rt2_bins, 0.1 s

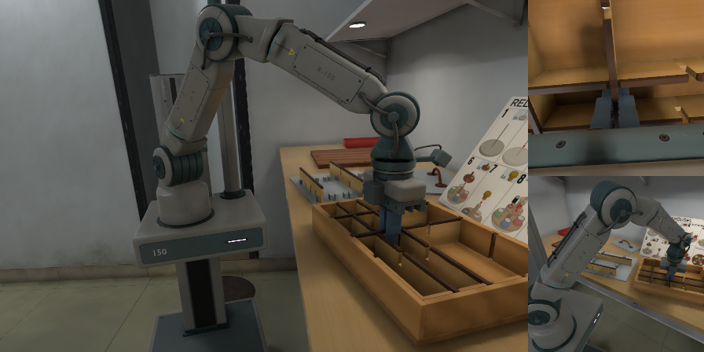R 461 387 41, 0 0 -100, 100 2 0, 5. Base. Camera 900 85 313, -95 17 -27, 20 98 -6

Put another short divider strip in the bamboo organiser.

0 128 128 128 128 128 128 217 128 128 128
